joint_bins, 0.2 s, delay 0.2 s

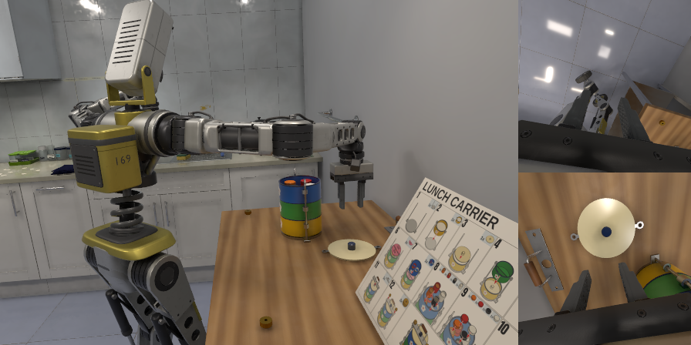R joints 80 90 -85 92 -90 86 -42, 356 -529 127, -1 0 -100, -69 72 1, 43. L joints 104 73 -76 128 110 -108 104, 310 280 279, 1 0 -100, 72 -69 0, 43. Torso joints 456. Base. Camera -595 -939 481, 77 60 -24, 60 -80 -6

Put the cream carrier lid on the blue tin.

118 130 119 127 128 109 125 100 128 128 128 128 128 128 128 100 128 128 128 128
